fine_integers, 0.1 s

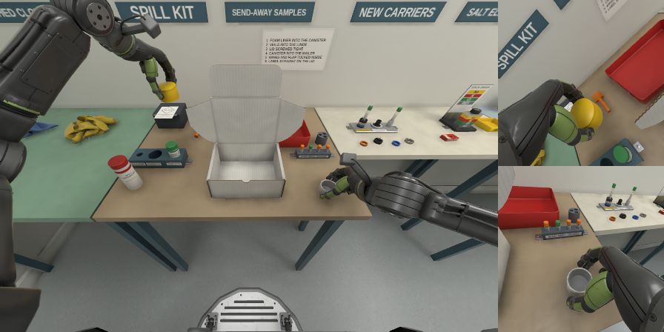R 423 -248 845, 27 38 -89, 82 -58 0, 62, tips 15 8 124, 24 85 125, 6 85 126, -10 40 66, -21 39 59. L 619 246 1068, 10 -2 -99, -98 16 -10, 50, tips 15 -14 124, 24 -79 125, 6 -78 125, -10 -42 56, -22 -42 51. Base. Head 0 46. Camera 102 -1 1275, 69 0 -72, 0 -100 0
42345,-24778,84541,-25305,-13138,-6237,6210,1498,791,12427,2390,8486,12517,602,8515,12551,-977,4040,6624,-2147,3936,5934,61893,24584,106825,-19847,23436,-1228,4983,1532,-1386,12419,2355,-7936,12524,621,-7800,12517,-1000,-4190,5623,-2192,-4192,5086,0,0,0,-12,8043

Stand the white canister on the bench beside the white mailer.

42636,-24826,85633,-25339,-13166,-6217,6226,1506,801,12429,2387,8507,12517,601,8508,12555,-984,4038,6556,-2126,3937,5936,61900,24582,106828,-19845,23433,-1241,3485,1618,-3087,12193,2268,-7053,12421,621,-6974,12336,-1047,-4139,5687,-2142,-4150,5111,3,1,0,-15,8044
